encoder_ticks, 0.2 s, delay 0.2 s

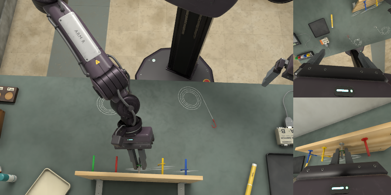R joints 87 21 -105 86 -29 -19 130, 631 75 199, 56 47 -68, 38 -88 -30, 16. L joints 7 141 15 117 -80 55 126, 360 335 468, 0 0 -100, 0 -100 0, 110. Torso joints 795. Camera 700 132 1028, -31 -15 -94, -43 90 0
3043,2282,849,3022,1721,1829,3532,16,2127,3657,2220,3377,1141,2672,3484,110,795

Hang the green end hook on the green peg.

3098,2245,820,3070,1616,1730,3557,0,2127,3658,2222,3378,1141,2673,3486,110,795
